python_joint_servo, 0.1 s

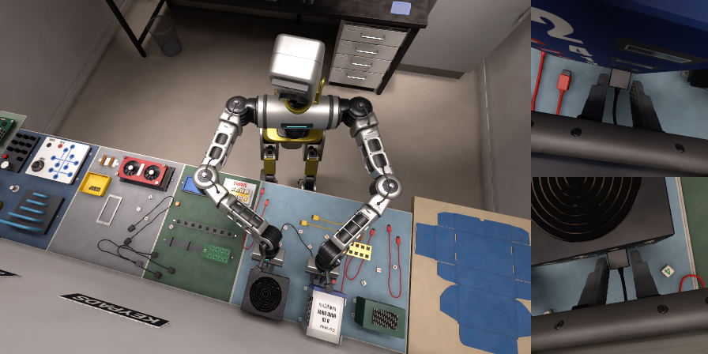R joints 93 20 -97 76 70 -75 71, 606 -99 947, 43 -8 -90, -20 -98 -1, 28. L joints 85 20 -91 65 71 -64 39, 641 95 906, 43 -8 -90, -19 -98 0, 28. Torso joints 393. Base. Camera 602 -55 1935, -34 -6 -94, -5 100 -5
right.servo_j([1.623, 0.351, -1.695, 1.320, 1.218, -1.307, 1.237])
right.gripper.move(0.028)
left.servo_j([1.479, 0.342, -1.596, 1.135, 1.232, -1.117, 0.683])
left.gripper.move(0.028)
torso.move(0.393)
base.move(0.000, 0.000, 0.000)

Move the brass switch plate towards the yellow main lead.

right.servo_j([1.645, 0.364, -1.682, 1.357, 1.228, -1.337, 1.250])
left.servo_j([1.499, 0.366, -1.587, 1.185, 1.235, -1.145, 0.702])
